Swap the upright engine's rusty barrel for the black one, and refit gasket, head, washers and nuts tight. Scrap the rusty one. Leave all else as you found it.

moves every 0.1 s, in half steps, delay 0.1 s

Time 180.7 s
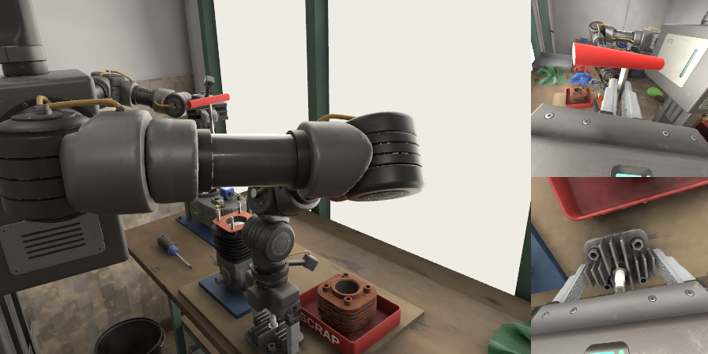C518 R494635406500600500560500420102e532536370 L461541499525500403403500475009e372524561

R500500498
R500500498500500500497
hold
hold
hold
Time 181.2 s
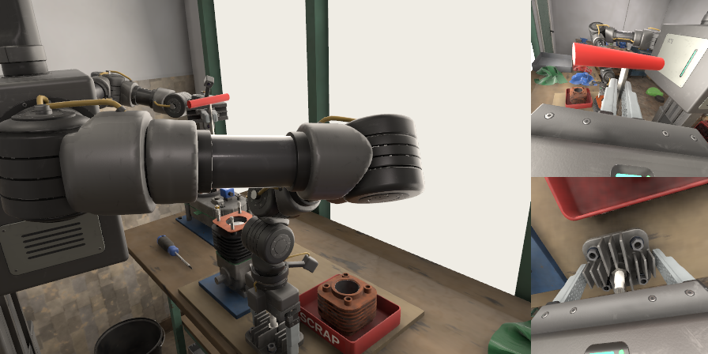C518 R494635406500600500560500420099e532536369 L461541499525500403403500475009e372524561

R500500500500500500497
hold
R500500500500500500497
hold
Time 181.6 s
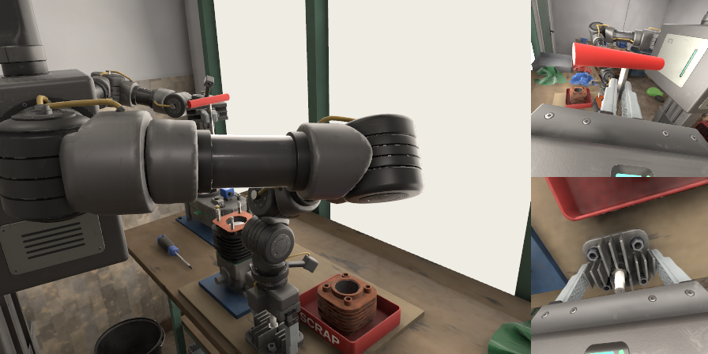C518 R494635406500600500560500420093e532536369 L461541499525500403403500475009e372524561

R500500500500500500497
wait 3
R500500500500500500490
R500498500500500500490
R500492500500500500490
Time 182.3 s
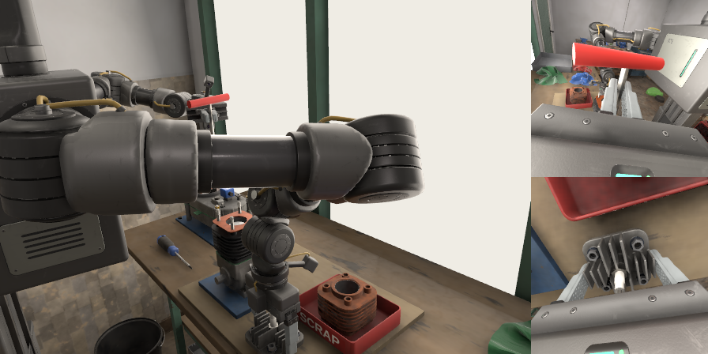C518 R494635406500600500560500420092e532536369 L461541499525500403403500475009e372524561

R500484500
R498468500
R498454500e502452506
R498438500e502440504
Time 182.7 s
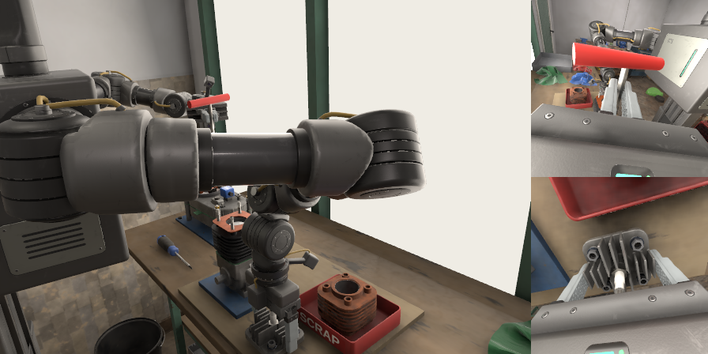C518 R494632406500600500560500420092e532531370 L461541499525500403403500475009e372524561

R498432500
R500430500
R500432500
R500432498
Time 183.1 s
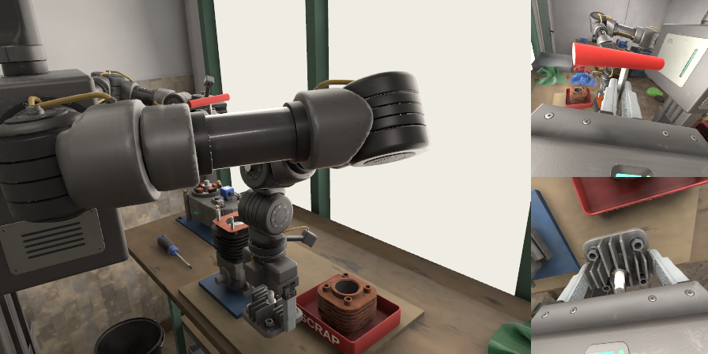C518 R494618406500600500560500420092e532519369 L461541499525500403403500475009e372524561

R500434498
R500432500
R500432500
R498434500e487436489
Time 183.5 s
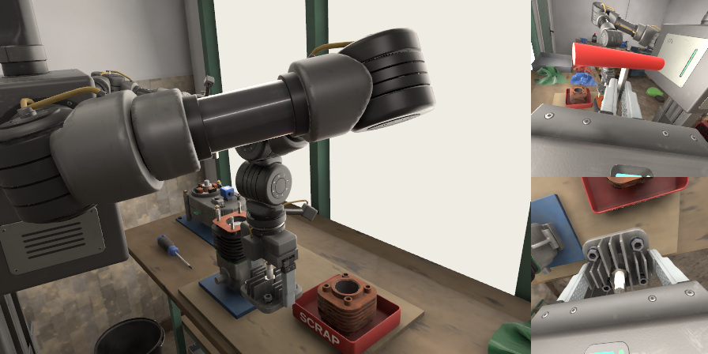C518 R494605406500600500560500420092e531507367 L461541499525500403403500475009e372524561

R498434500e487436485
R498434502e485440485
R498436502e485444483
R497444508e484452493
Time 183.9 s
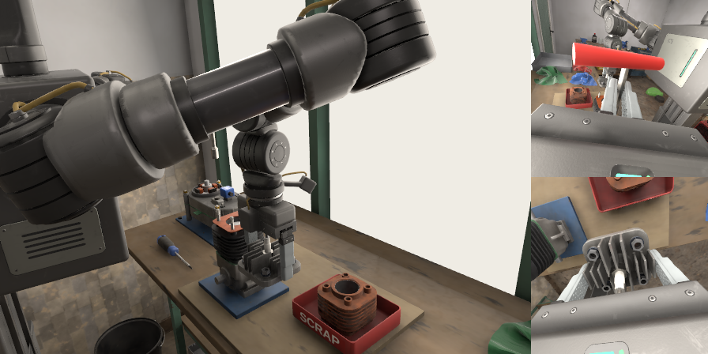C518 R494592407500600500560500420092e528495364 L461541499525500403403500475009e372524561

R493450516e484458503
R488460527e483468519
R484470535e482474531
R481482545e483484543
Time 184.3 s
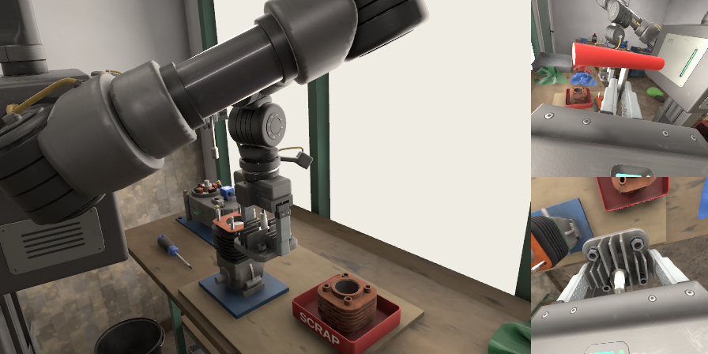C518 R492583410500600500560500420092e525488367 L461541499525500403403500475009e372524561

R479488551e483490553
R476494558500498500500e482494561
R476496560e480496561
R474498560e478500562
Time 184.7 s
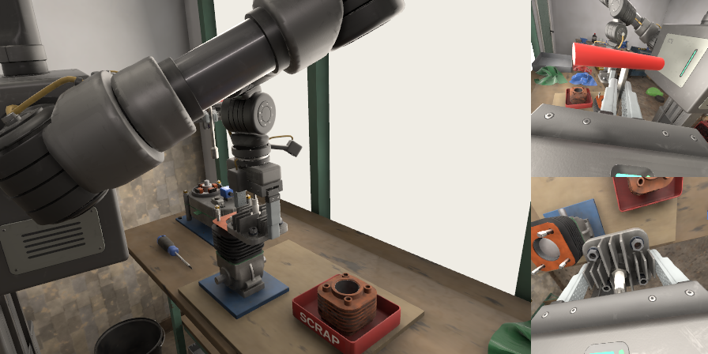C518 R488581421500600500561500421092e521486379 L461541499525500403403500475009e372524561

R474496560e478500558
R474496560e476500558
R474498560e475502556
R474498560e471502556
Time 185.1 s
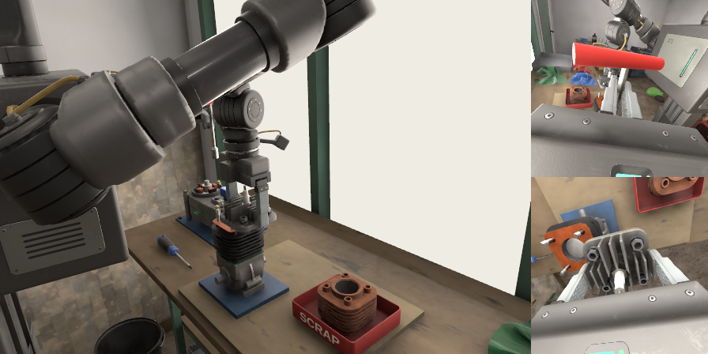C518 R483581434500600499561500421092e517487391 L461541499525500403403500475009e372524561

R474498560e471502552
R474496560e469502552
R475498556e469502548
R483500541502498500500e476504536
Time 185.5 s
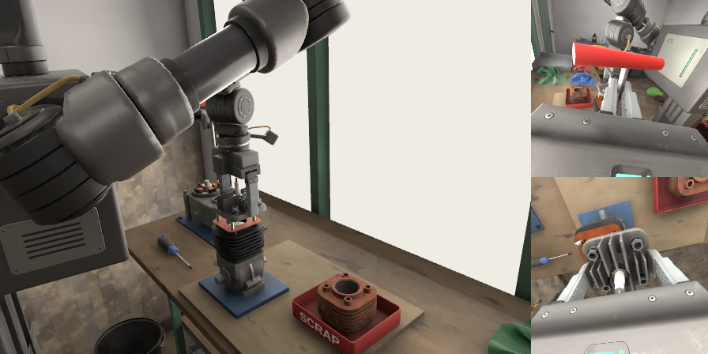C518 R478581446500600499561500421092e510487402 L461541499525500403403500475009e372524561

R489504523e487504519
R497502508
R500500500
hold
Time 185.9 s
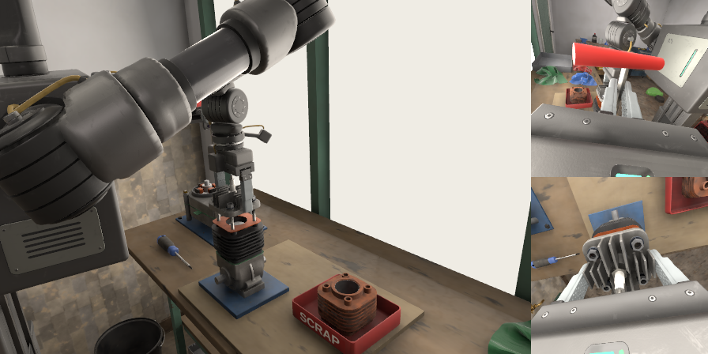C518 R476582451500600500561500421092e509488404 L461541499525500403403500475009e372524561

hold
hold
R498500500
R500502498
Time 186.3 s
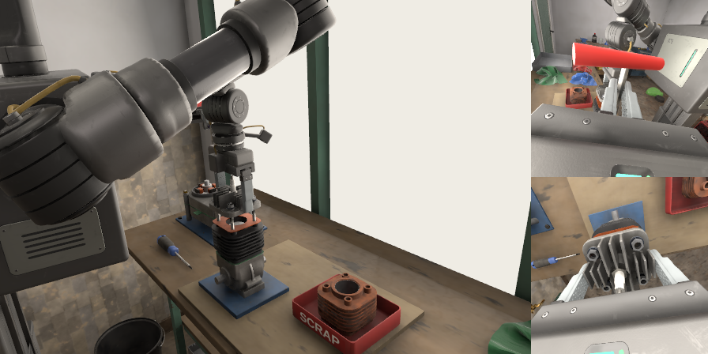C518 R476582451500600500561500421092e509488404 L461541499525500403403500475009e372524561

R500506498
R500508498
R500508500
R500506500
